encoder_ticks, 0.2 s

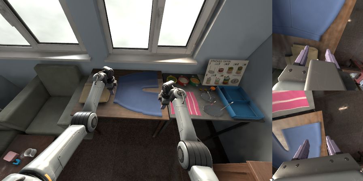R joints 55 -12 -6 36 -33 -93 -59, 661 -51 974, 0 0 -100, -97 -26 0, 58. L joints 51 10 13 44 -28 -97 -63, 666 376 974, 0 0 -100, -97 -26 0, 59. Torso joints 518. Base. Head 18 52. Camera 231 23 1644, 58 19 -79, 31 -95 0
2678,1913,1977,2459,1676,993,1374,58,2627,2167,2192,2553,1726,946,1334,59,518,0,0,2048,2253,2640

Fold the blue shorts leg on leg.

2677,1911,1983,2470,1672,982,1376,58,2627,2165,2197,2562,1723,936,1335,59,495,0,0,2048,2252,2640
